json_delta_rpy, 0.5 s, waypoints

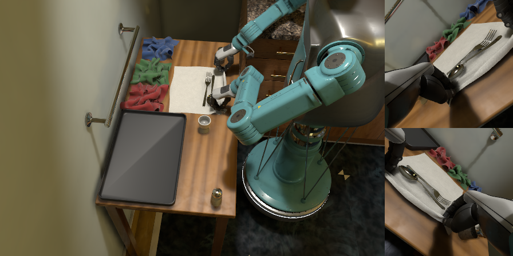R 400 -162 38, -6 -1 -100, 99 8 -6, 0, tips 15 42 122, 20 55 124, 4 53 123. L 390 38 17, -1 0 -100, -100 -9 1, 0, tips 16 -43 122, 20 -56 125, 4 -52 123. Base. Camera 343 957 1107, 10 -58 -81, -98 -18 0

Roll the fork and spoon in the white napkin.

{"right": {"position": {"x": 6.8, "y": 2.0, "z": 8.9}, "rotation": {"roll": 0.1, "pitch": 2.2, "yaw": 0.0}, "thumb": {"thumb_x": 2.3, "thumb_y": 14.0, "thumb_z": -6.0}, "index": {"index_x": -0.5, "index_y": -10.0, "index_z": -4.1}, "middle": {"middle_x": 0.2, "middle_y": -2.4, "middle_z": -1.1}}, "left": {"position": {"x": 7.8, "y": 0.5, "z": 21.5}, "rotation": {"roll": 0.0, "pitch": 3.5, "yaw": 0.0}, "thumb": {"thumb_x": 1.6, "thumb_y": -14.7, "thumb_z": -6.1}, "index": {"index_x": 0.0, "index_y": 13.0, "index_z": -5.0}, "middle": {"middle_x": 0.1, "middle_y": 0.2, "middle_z": -0.3}}, "base": {"forward": -0.3, "left": 0.7, "turn_left": 0.0}}
